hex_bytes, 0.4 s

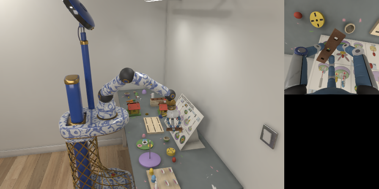R 223 796 1282, 15 99 -5, 21 1 98, 36, tips 0 -30 147, 20 12 146, -21 12 146. Base. Camera 953, 0 39 92, 100 1 0

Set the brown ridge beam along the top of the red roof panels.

800800800800800800DA5800800800800800800800800800612BFE803
